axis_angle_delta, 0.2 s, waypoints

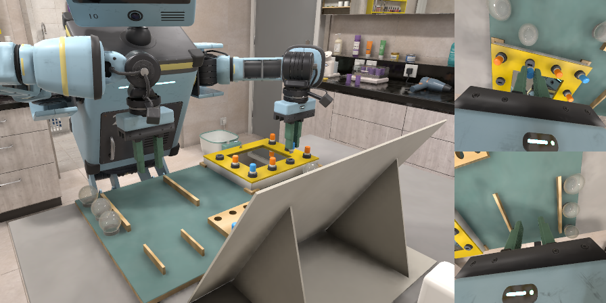R 445 -116 119, 0 0 -100, 5 -100 0, 32. L 491 276 102, 0 0 -100, 6 -100 0, 15. Base. Camera 1111 -360 420, -77 52 -37, 56 83 0

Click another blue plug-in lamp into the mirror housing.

right position: 0.0 0.0 0.0
left position: -0.1 0.1 -1.1; rotation: 0.52 0.84 -0.16 0.2; gripper: 0.7
